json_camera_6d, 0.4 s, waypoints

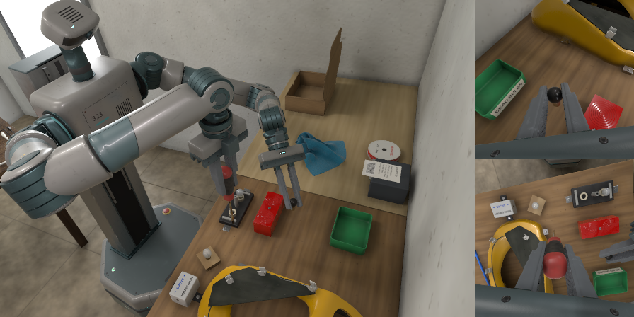R -26 63 791, 9 74 67, 69 -54 49, 29. L 164 133 966, 24 97 -8, -96 23 -14, 22. Base. Camera 875, -9 -73 -67
{"right": {"position": [-0.026, 0.063, 0.791], "rotation": [-0.721, -0.414, 0.556, 0.686, -0.536, 0.492], "gripper": 0.029}, "left": {"position": [0.164, 0.133, 0.966], "rotation": [0.115, -0.109, -0.987, -0.963, 0.229, -0.138], "gripper": 0.022}, "base": [0.000, 0.000, 0.000]}

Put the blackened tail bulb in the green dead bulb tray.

{"right": {"position": [-0.026, 0.063, 0.790], "rotation": [-0.721, -0.414, 0.555, 0.686, -0.536, 0.492], "gripper": 0.019}, "left": {"position": [0.309, 0.150, 0.938], "rotation": [0.422, -0.249, -0.872, -0.696, 0.528, -0.487], "gripper": 0.000}, "base": [0.000, 0.000, 0.000]}
